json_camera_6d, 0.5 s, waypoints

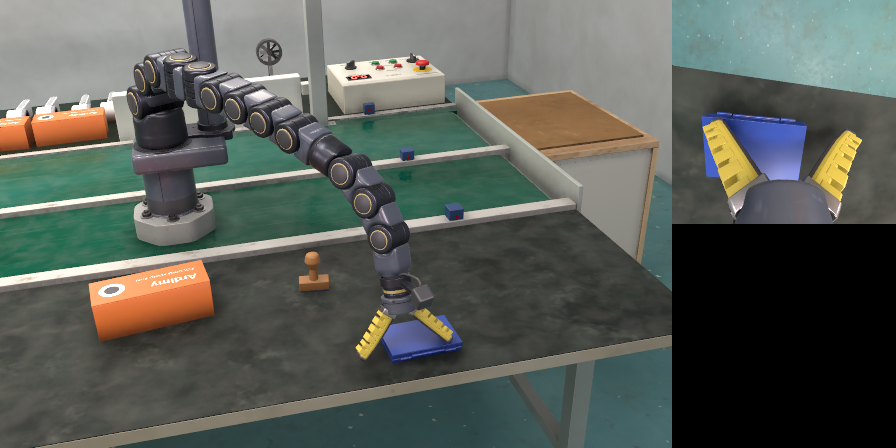R 103 187 1108, 16 98 16, -97 18 -18, 88. Camera 687, -5 -89 -45
{"arm": {"position": [0.103, 0.187, 1.108], "rotation": [0.207, 0.123, -0.971, -0.966, 0.184, -0.183], "gripper": 0.088}}

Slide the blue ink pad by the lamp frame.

{"arm": {"position": [0.122, 0.154, 1.118], "rotation": [0.216, 0.129, -0.968, -0.969, 0.154, -0.195], "gripper": 0.088}}
